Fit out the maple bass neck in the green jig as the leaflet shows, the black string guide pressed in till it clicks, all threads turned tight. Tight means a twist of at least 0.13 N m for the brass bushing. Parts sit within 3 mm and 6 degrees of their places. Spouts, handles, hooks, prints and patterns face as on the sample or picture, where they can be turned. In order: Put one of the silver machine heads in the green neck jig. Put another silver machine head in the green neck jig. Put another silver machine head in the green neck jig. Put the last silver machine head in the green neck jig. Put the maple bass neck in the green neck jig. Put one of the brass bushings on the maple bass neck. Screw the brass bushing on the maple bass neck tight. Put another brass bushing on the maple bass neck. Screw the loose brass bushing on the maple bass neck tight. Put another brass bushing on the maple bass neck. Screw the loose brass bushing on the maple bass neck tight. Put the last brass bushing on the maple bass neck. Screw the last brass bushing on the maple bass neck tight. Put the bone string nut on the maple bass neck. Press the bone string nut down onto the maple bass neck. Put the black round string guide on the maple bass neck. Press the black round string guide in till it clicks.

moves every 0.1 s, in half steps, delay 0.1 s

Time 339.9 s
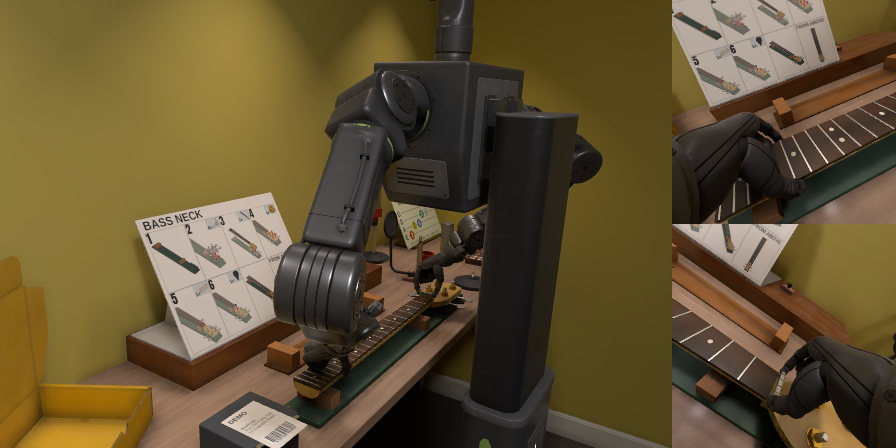C514 R564625581488598482416500554018t511518604i513560605m505537553r492536547l482536543e643533566 L503630487524590537584500446034t512492605i512429605m505462553r492464547l482465543e499554394

R503498505461502525500
R503498505466502521500
R501498506477500514500
hold
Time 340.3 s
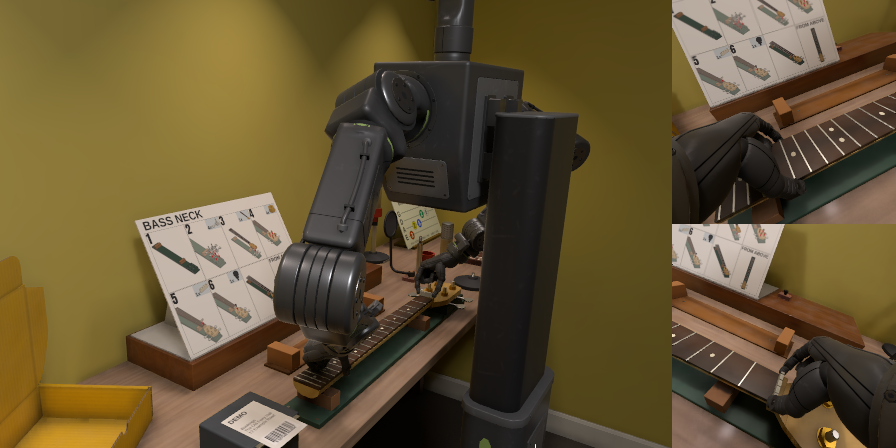C514 R564625581476590464416500555018t511518604i514560605m505537553r492536547l482536543e640529576 L503630487524590537584500446034t512492605i512429605m505462553r492464547l482465543e499554394

hold
hold
hold
Rt503519495i501482495
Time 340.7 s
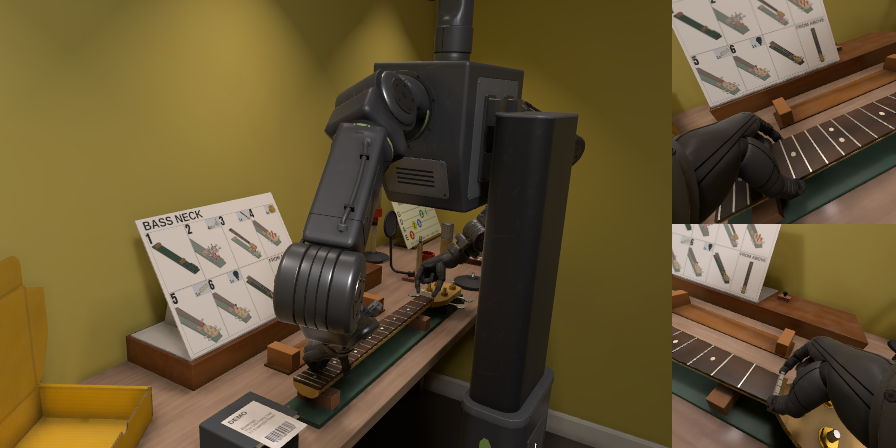C514 R564625581474588460416500554018t511518604i514560605m505537553r492536547l482536543e638527580 L503630487524590537584500446034t512492605i512429605m505462553r492464547l482465543e499554394

hold
R499500496507506496500
R499500496514512492500
R499500494518516491500
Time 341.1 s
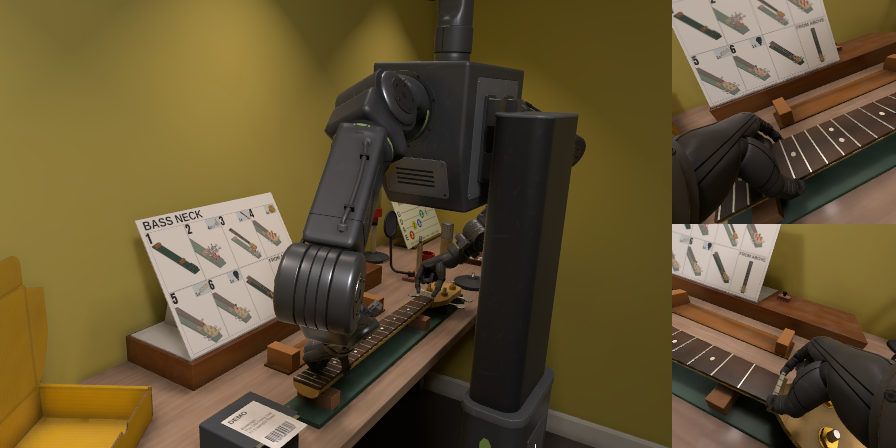C514 R564625581475589462417500555018t513518604i512560605m505537553r492536547l482536543e638528579 L503630487524590537584500446034t512492605i512429605m505462553r492464547l482465543e499554394

R501500496518514491500
R501502496513510493500
R500504498
R500506500
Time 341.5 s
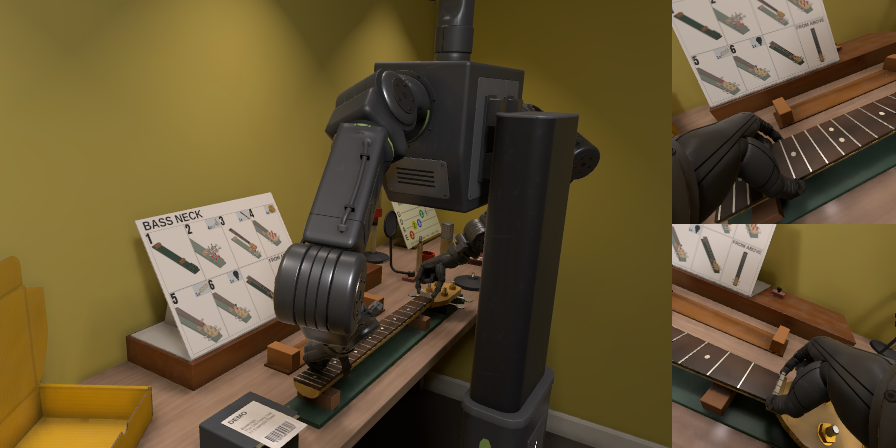C514 R564625581477593471421499561018t513518604i512560605m505537553r492536547l482536543e643531569 L503630487524590537584500446034t512492605i512429605m505462553r492464547l482465543e499554394

R498506500
R500508500
R500508500
R500500500
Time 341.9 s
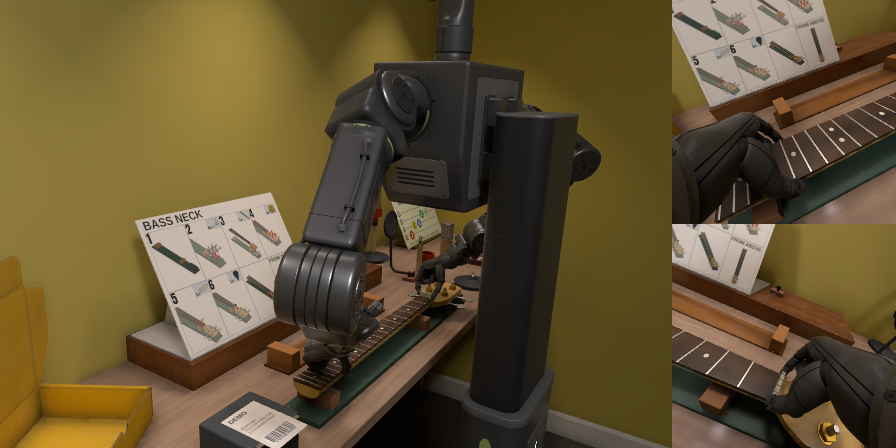C514 R564626581477593472421499562018t513518604i512560605m505537553r492536547l482536543e643532568 L503630487524590537584500446034t512492605i512429605m505462553r492464547l482465543e499554394

hold
hold
hold
hold
Rt500518495
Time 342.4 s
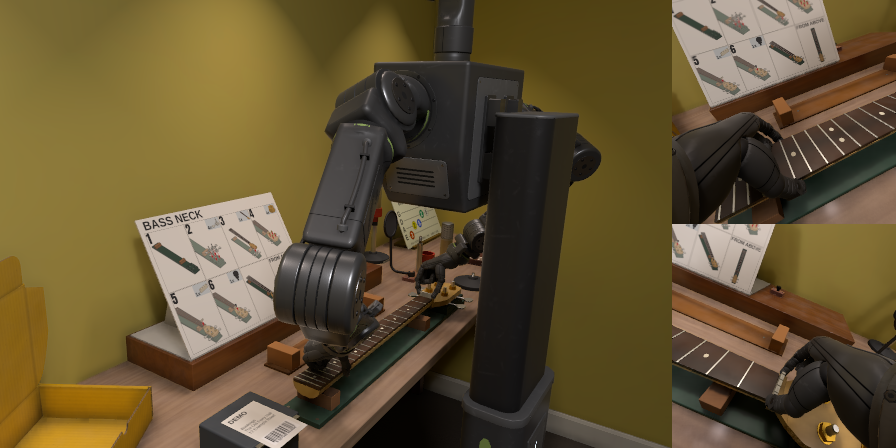C514 R564625581477593472421499562018t513518604i512560605m505537553r492536547l482536543e643532568 L503630487524590537584500446034t512492605i512429605m505462553r492464547l482465543e499554394

hold
R500500500
R500498500
R498498500500494500500
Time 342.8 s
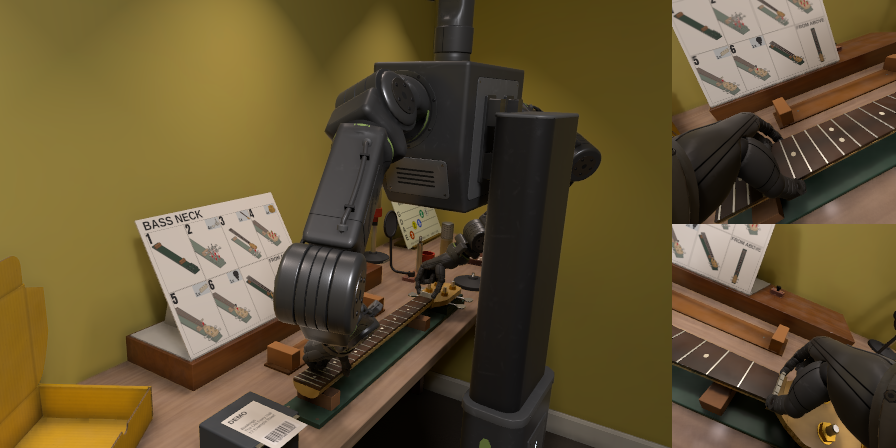C514 R564625581477593472421499562018t513518604i512560605m505537553r492536547l482536543e643532568 L503630487524590537584500446034t512492605i512429605m505462553r492464547l482465543e499554394

R499498502500486500500
hold
R500500502500490500500
hold
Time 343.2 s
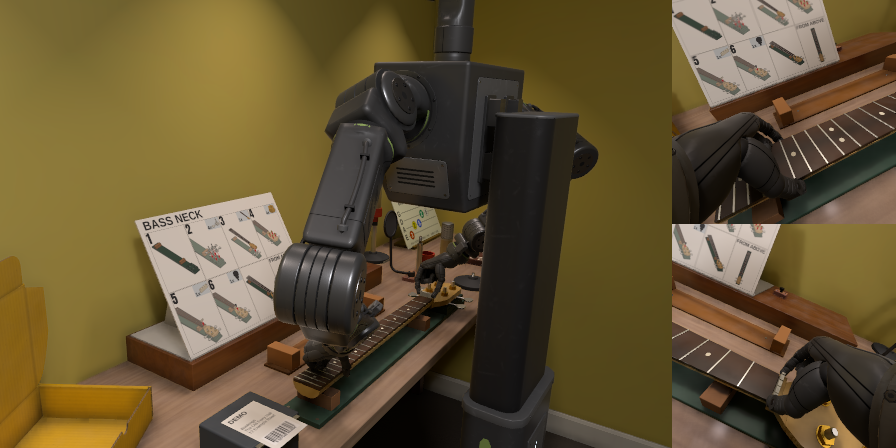C514 R564625581478593471418499558018t512518604i512560605m505537553r492536547l482536543e642531571 L503630487524590537584500446034t512492605i512429605m505462553r492464547l482465543e499554394

hold
R500498498
hold
hold
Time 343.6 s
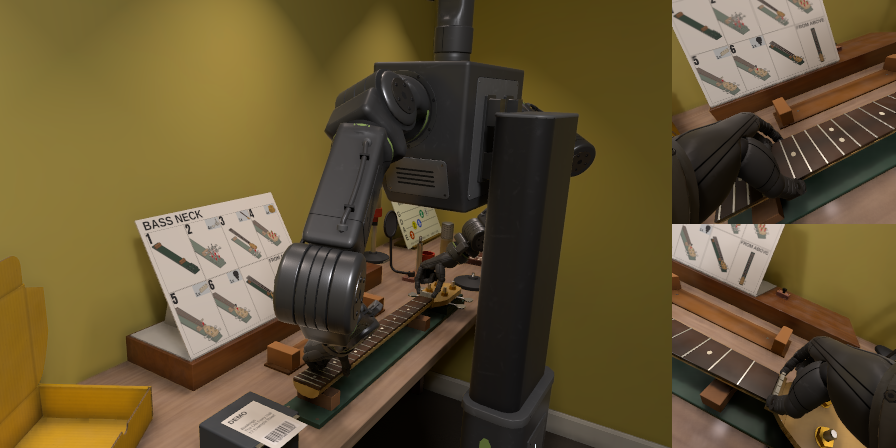C514 R564625581479593471417499556018t512518604i512560605m505537553r492536547l482536543e641530572 L503630487524590537584500446034t512492605i512429605m505462553r492464547l482465543e499554394

R500502500
R500504498
R500506498
R500506498
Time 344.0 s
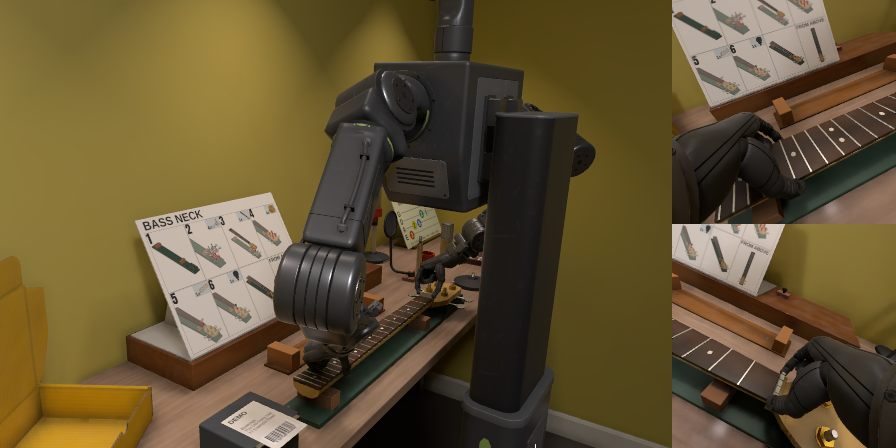C514 R564625581479593471417499556018t512518604i512560605m505537553r492536547l482536543e641530572 L503630487524590537584500446034t512492605i512429605m505462553r492464547l482465543e499554394

R500506500
R500508500
hold
hold
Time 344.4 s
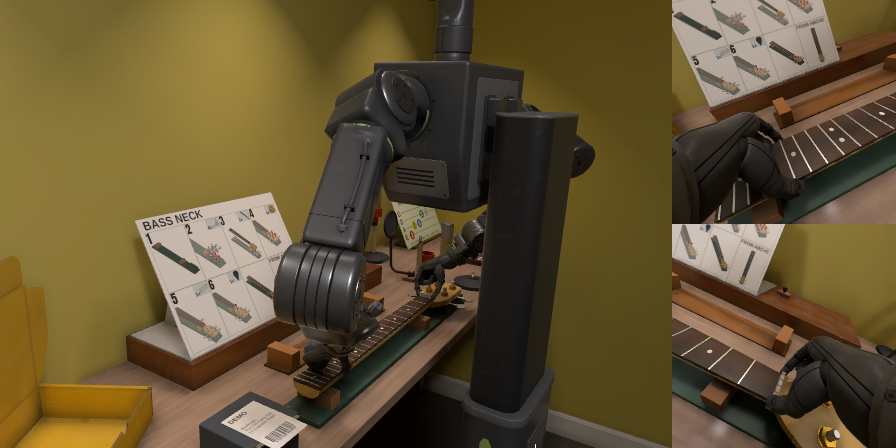C514 R564626581479593471417499556018t512518604i512560605m505537553r492536547l482536543e641531572 L503630487524590537584500446034t512492605i512429605m505462553r492464547l482465543e499554394

hold
R500506500
R500508500t501526492i504475491
R500512500t501528491i505473490
hold
R501512498
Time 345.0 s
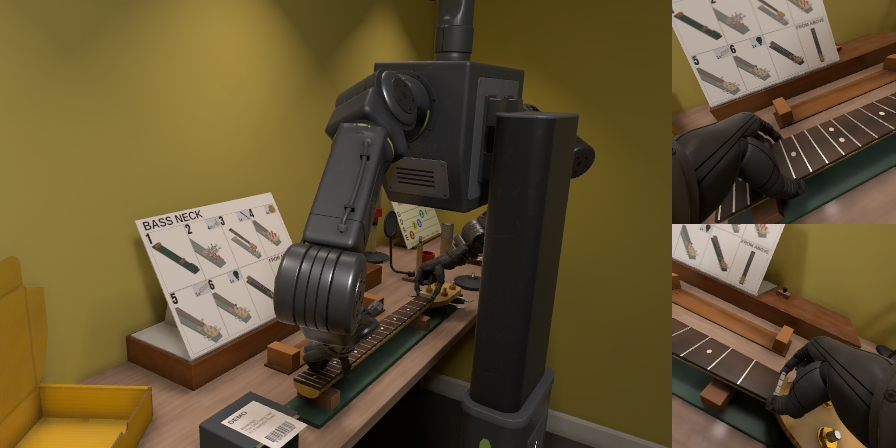C514 R564626581478593471417498556018t513518604i514559605m505537553r492536547l482536543e641532572 L503630487524590537584500446034t512492605i512429605m505462553r492464547l482465543e499554394

Rt502528490
Rt502524491i496494497
Ri497499500
Ri498498500
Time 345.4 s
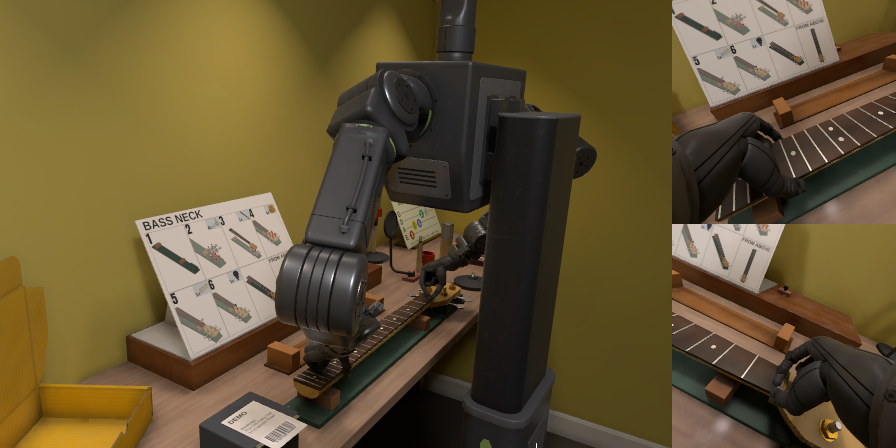C514 R565627580479593470417499556000t513527602i518538598m505537553r492536547l482536543e641532572 L503630487524590537584500446033t512491605i512428606m505462553r492464547l482465543e499554394

Ri500496498
Ri500496498
R492504508t503512496i499503501m500500502r500499501l501499502
R491500506t502497501i498518505m500499506r500499503l500499503
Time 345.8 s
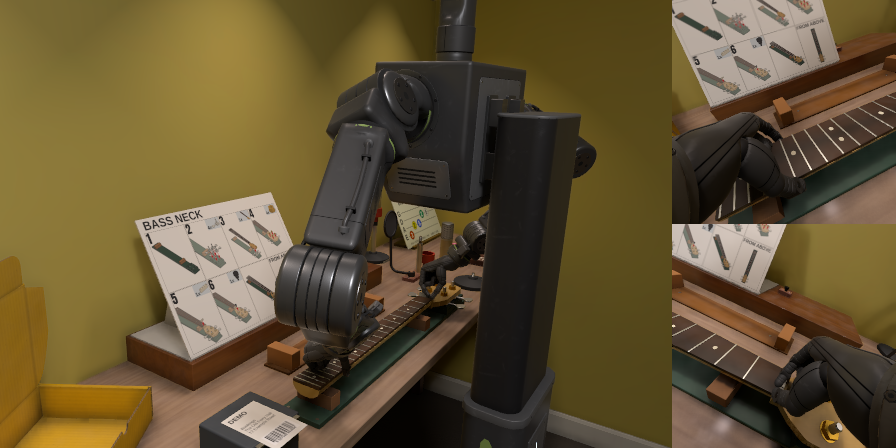C514 R565627579479593470417499556000t511527602i516538599m505537553r492536547l482536543e641531572 L503630487524590537584500446033t513491605i513428606m505462553r492464547l482465543e499554394

R491498506t502486502i497528506m500499505r500498507l501498506
Rt502485502i497530506m500500507r500499504l500499503
R495500503t502486501i497527503
Rt501494501i498524502r500500502l500500501
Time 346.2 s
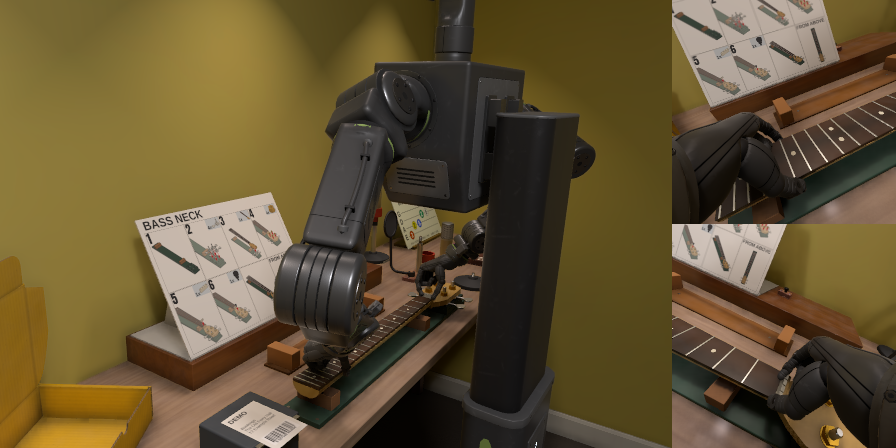C514 R563626580479593471417499556016t512516604i514554603m506536559r492534553l482534548e641531572 L503630487524590537584500446033t513491605i513428606m505462553r492464547l482465543e499554394

Rt500499500i498522500
R498500500t500502500i499504500
R500494500i500493500r500500502l500500501
R500490498i501490501
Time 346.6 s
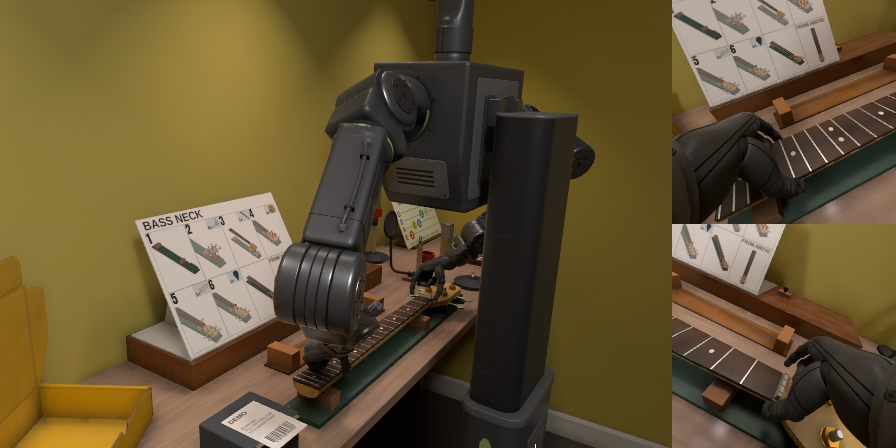C514 R563627580479593471417499556034t513510604i512578605m506537562r492534554l482533549e641532572 L503630487524590537584500446033t512491605i512428606m505462553r492464547l482465543e499554394

R502488500
R500486500l500499501
R500488502
Ri500499500
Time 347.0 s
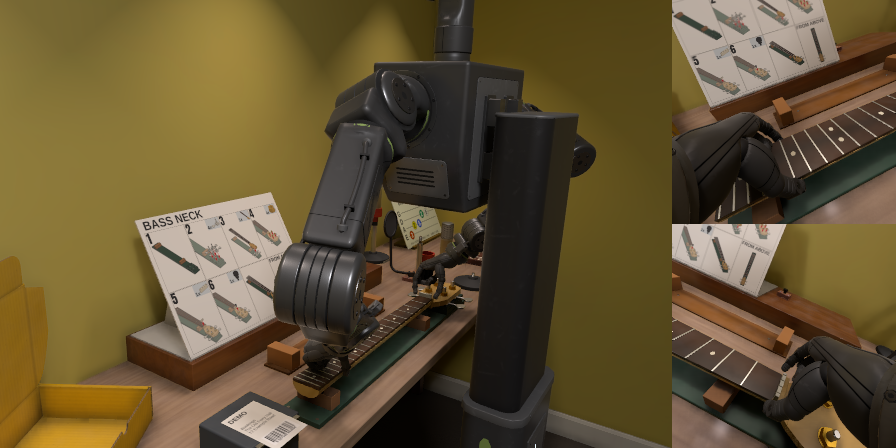C514 R563625580479593471417499556028t513511604i513568606m506537562r492534556l482533549e642531572 L503630487524590537584500446033t512491605i512428606m505462553r492464547l482465543e499554394

hold
hold
hold
R500492500502500500500
R501484498505500497500t500502500i500497500
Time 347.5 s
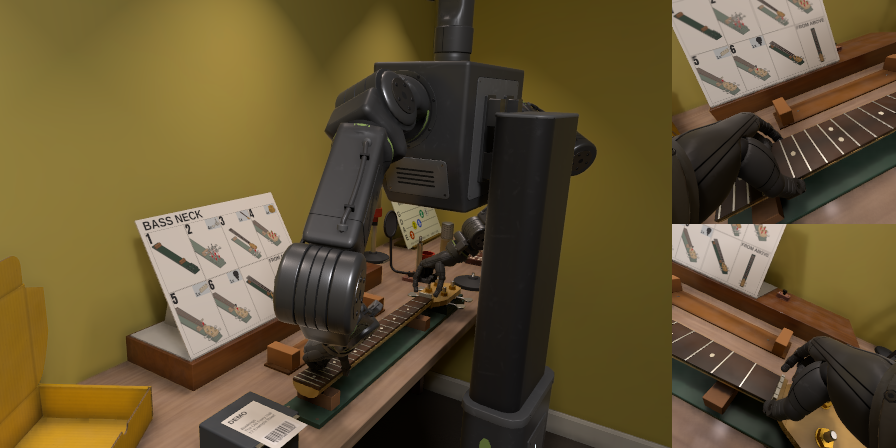C514 R563624580479593471417499556028t513512604i513567606m506537562r492534556l482533550e642530572 L503630487524590537584500446033t512491605i512428606m505462553r492464547l482465543e499554394

R507484494516500490500t500505500i500495500
R512488489526498481500i500495500e526514433
R515494486537498476500t500504500i500495500e528528408
R516496483540498471500t500501500i500498500e524536399
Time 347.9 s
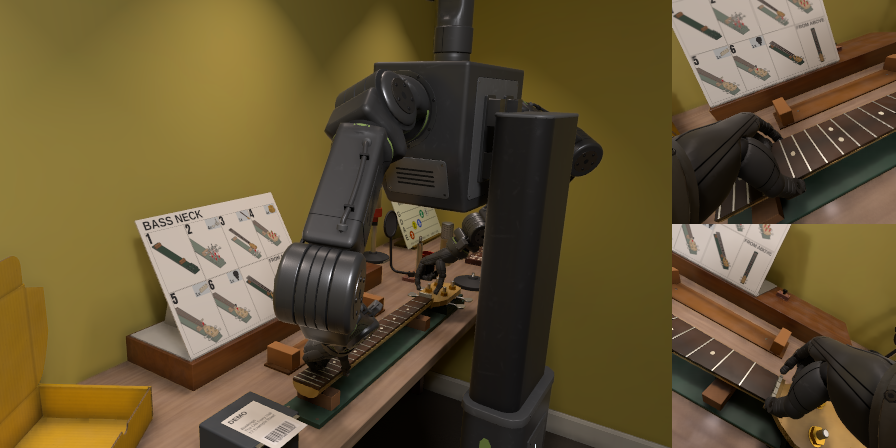C514 R564622580484596479417499556021t513516604i513562606m506537562r492534556l482533550e644529568 L503630487524590537584500446033t512491605i512428606m505462553r492464547l482465543e499554394

R515498486537498474500t500504500i500494499m500500499r500500499e515534407
R512500491529498478500t500501500i500499500m499500500
R507502494519498487500t500502499i500497499
Rt500501500i500501500m500500501
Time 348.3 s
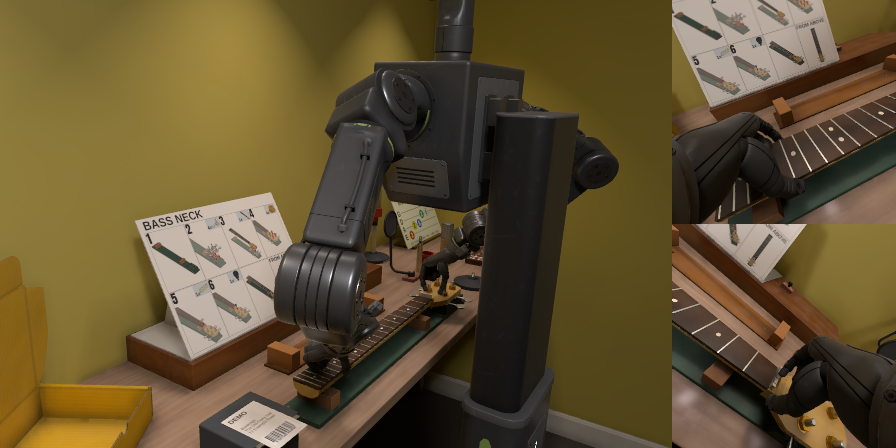C514 R567622578498600497416500555017t513518604i513558605m505537562r492534555l482533550e647534554 L503630487524590537584500446033t512491605i512428606m505462553r492464547l482465543e499554394

R502502500505500497500r500500501
R500500500
hold
hold
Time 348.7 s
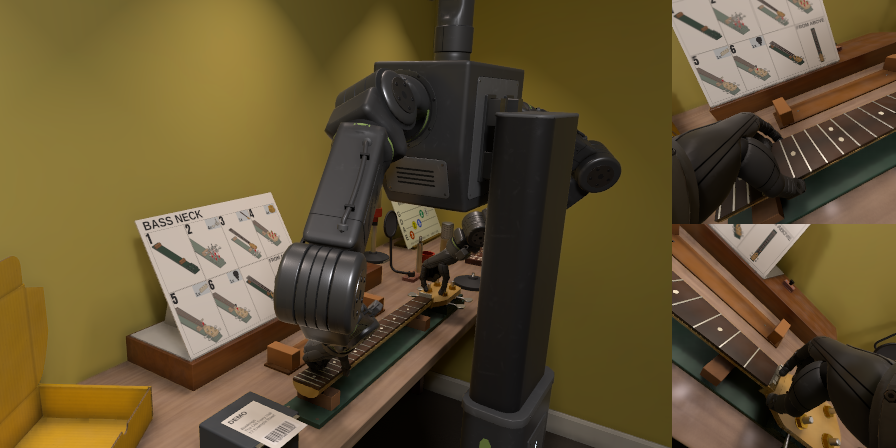C514 R568622578500600500416500554016t513519604i513559605m505537563r492534556l482533550e647536551 L503630487524590537584500446033t512491605i512428606m505462553r492464547l482465543e499554394

R500502500
R500506500
R500508500
R500508500
hold
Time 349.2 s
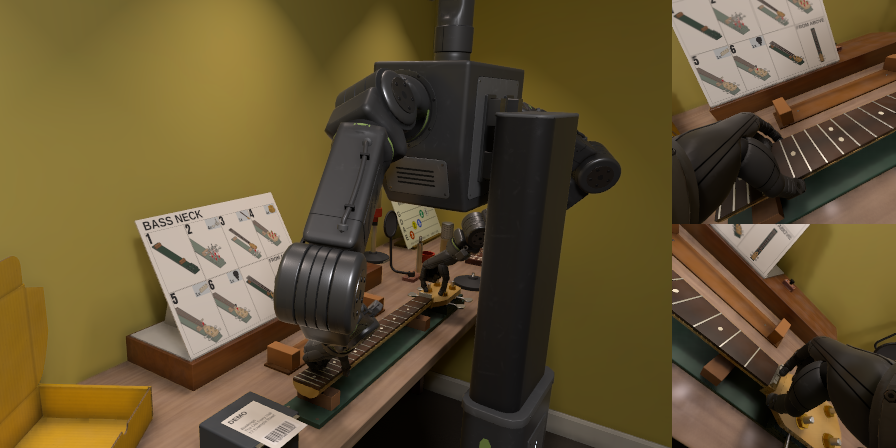C514 R568623578500600500416500555016t513519604i513559605m505537563r492534556l482533550e647536551 L503630487524590537584500446033t512491605i512428606m505462553r492464547l482465543e499554394

hold
Ri499501500
hold
Ri499502500
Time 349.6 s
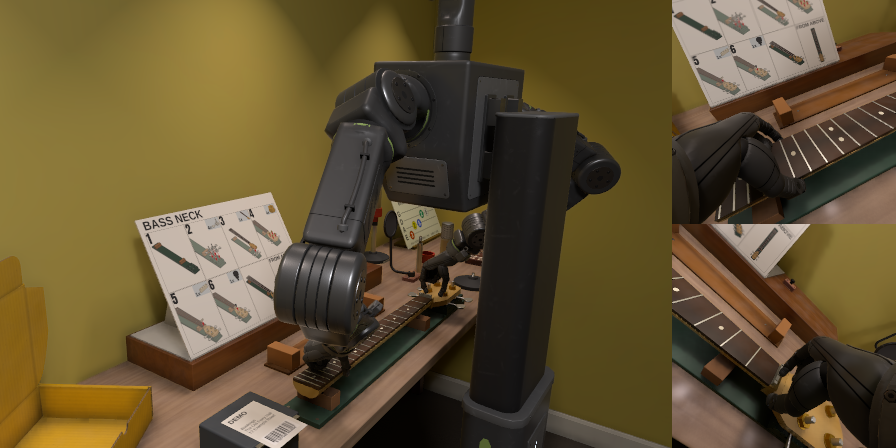C514 R568623578500600500416500555016t513519604i513559605m505537563r492534556l482533550e647537550 L503630487524590537584500446033t512491605i512428606m505462553r492464547l482465543e499554394

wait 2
R500504502
R500506502i500502501
R500508502
R500508502
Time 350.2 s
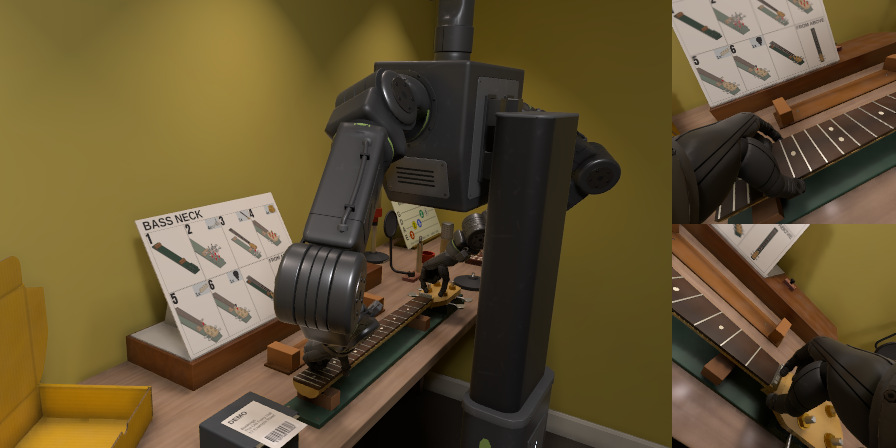C514 R568624578500600500416500554016t513519604i513559605m505537563r492534556l482533550e647537550 L503630487524590537584500446033t512491605i512428606m505462553r492464547l482465543e499554394

R500508502
hold
hold
Ri499503500
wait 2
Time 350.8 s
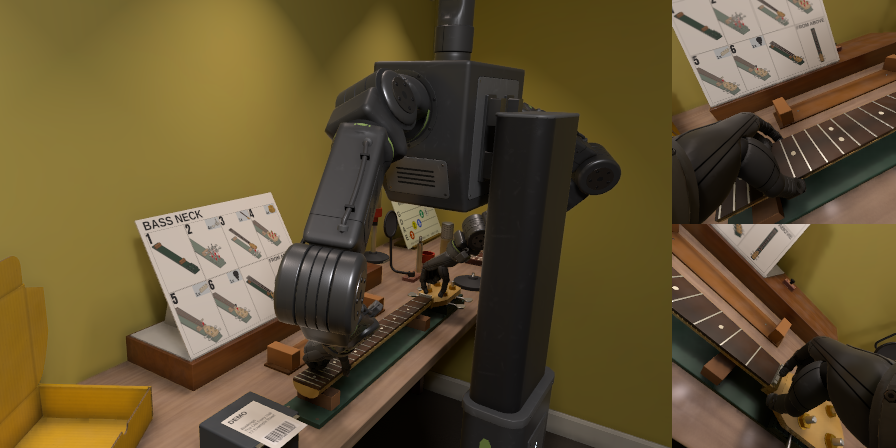C514 R568624578499600501416499554016t513519604i513559605m505537563r492534556l482533550e646537550 L503630487524590537584500446033t513491605i512428606m505462553r492464547l482465543e499554394

R502508501i499503501
R503510503
R503512503i499504501
R503514503
R503518503
hold
R503518503i499505501
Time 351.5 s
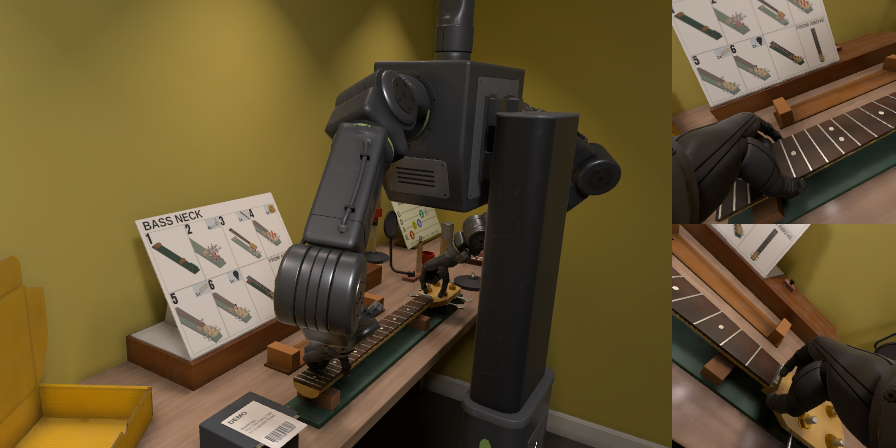C514 R568624578498600501416498554016t513519604i513558605m505537563r492534556l482533550e646537550 L503630487524590537584500446033t513491605i513428606m505462553r492464547l482465543e499554394

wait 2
R503520505i499506502
R503522505
R503524505
R505526505i499508502
hold
R505528505497500495500i499509502
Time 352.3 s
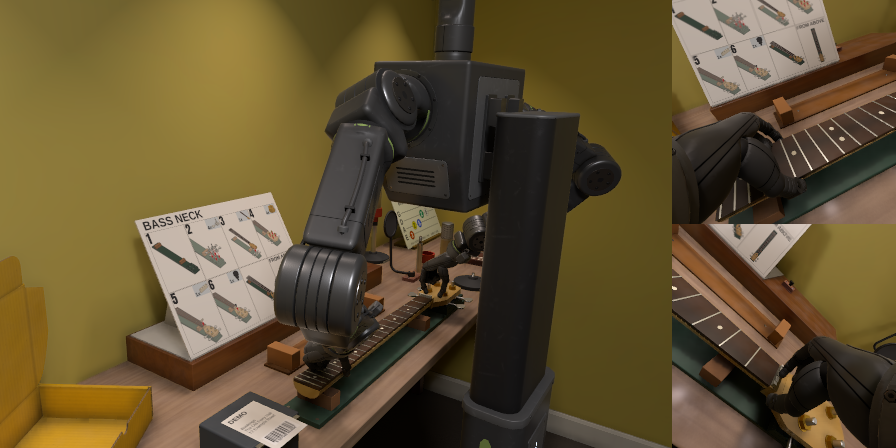C514 R567624578498600501416497554015t513519604i513557605m505537563r492534556l482533550e646538550 L503630487524590537584500446033t513491605i513428606m505462553r492464547l482465543e499554394

Ri499510502
hold
Ri499511502 Lt499487499i501516498
Ri499512502
R505524505
R502510501i499513502
R498496500i499514501
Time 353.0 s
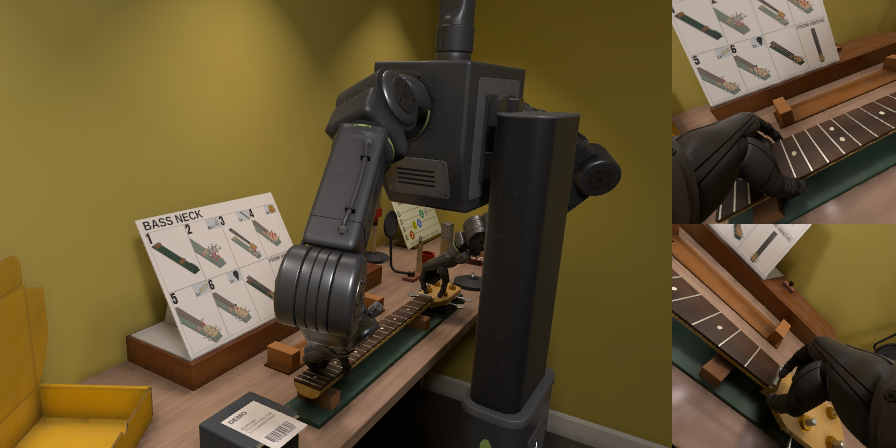C514 R567624579497600501416497554015t513519604i513557605m505537563r492534556l482533550e646537550 L503630487524590537584500446034t513492605i513429605m505462553r492464547l482465543e499554394

R486488503496502493500
R468482510496502491500
R439474518496504493500i499502500
R411470525497506495500i500493500
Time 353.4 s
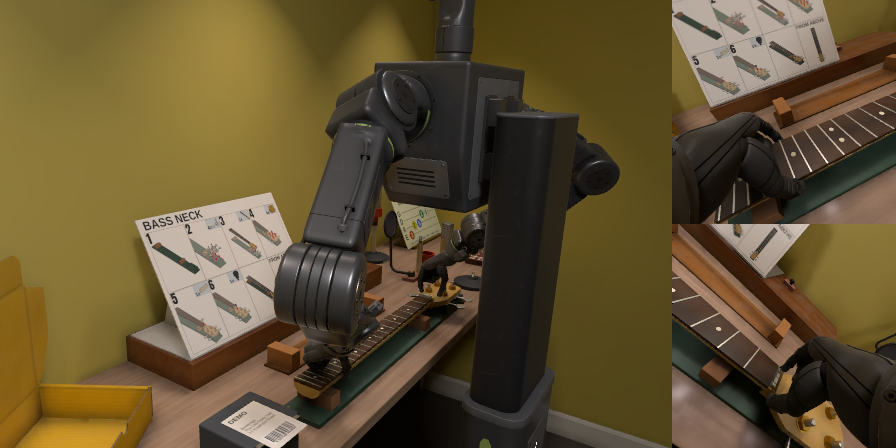C514 R566623579500600500416500555021t513519604i512569606m505537563r492534556l482533550e646538552 L503630487524590537584499446034t512492605i512429605m505462553r492464547l482465543e499554394

R389470533497506497500i501490499
R373470537500508498500
R366472541500508500500e411586562
R362472542500508500500e399590555
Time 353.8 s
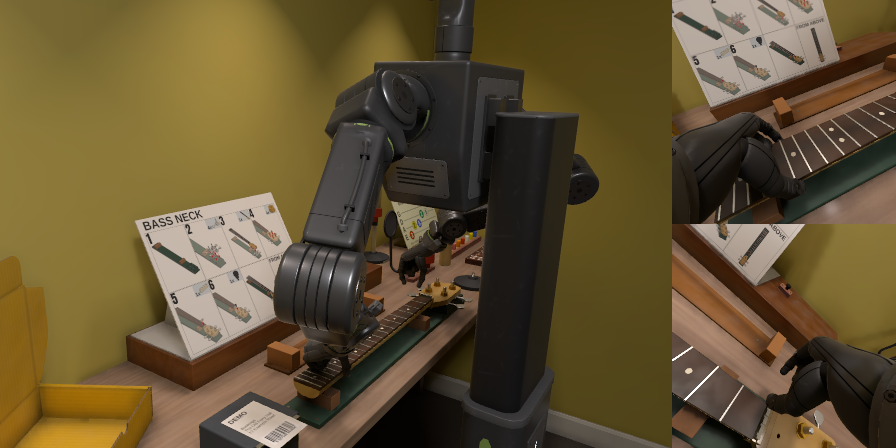C514 R552619583503600498418503557017t513519604i513561605m505537563r492534556l482533550e639546560 L503630487524590537584499446034t512492605i512429605m505462553r492464547l482465543e499554394

R362476542500508500500e387588550
R360478540500508500500 Lt502486499i502514499
R360482540500508502500
R358484541500508502500
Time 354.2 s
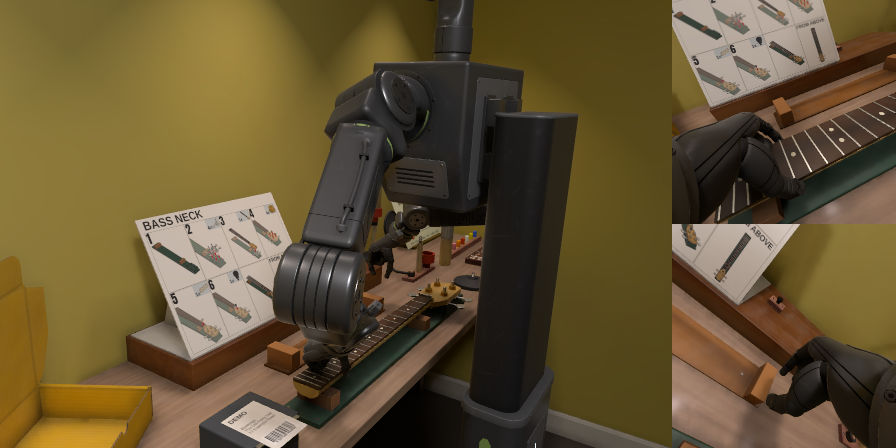C514 R531615590503600498421504561017t513519604i513560605m505537563r492534556l482533550e622560568 L503630487524590537584499446034t512492605i512429605m505462553r492464547l482465543e499554394

R360486540500506502500
R360488540500506502500
R360490540500508502500
R362492540500508502500
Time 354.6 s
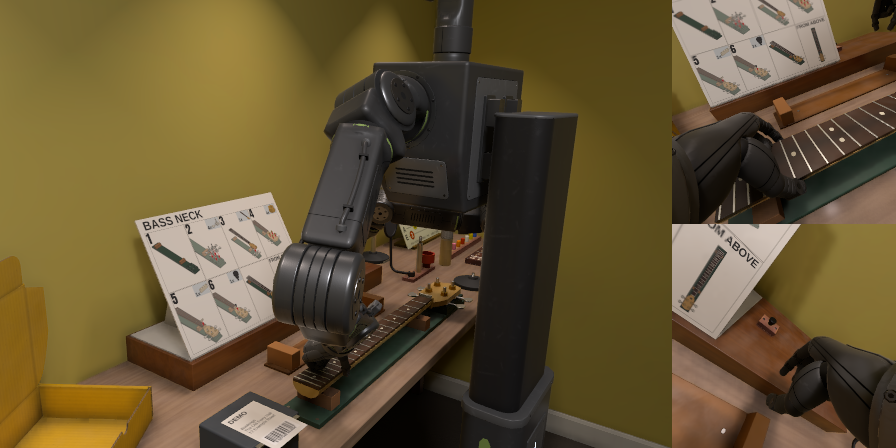C514 R512614595503600498423504564017t513519604i513560605m505537563r492534556l482533550e601570572 L502630487524590537584499446034t512492605i513429605m505462553r492464547l482465543e499554394

R365494539500508502500
R375496536500508502500
R398496528
R425496521502504501500
